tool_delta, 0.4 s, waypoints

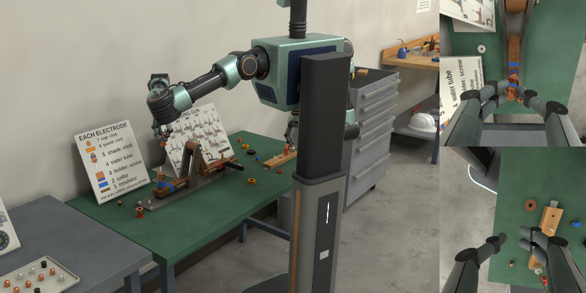R 360 792 2086, 1 100 -1, -88 1 47, 19, tips 0 -18 146, 12 18 147, -12 17 147. L -240 660 1821, 0 100 0, 73 0 -68, 10, tips 0 14 145, 12 -14 147, -12 -12 146. Base. Camera 940, 0 36 93, 100 1 0

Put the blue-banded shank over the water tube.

R497498501499500500499t500500500i500501500m500500500 L503502497500499500490t500491496i500508497m500506498 B501517520
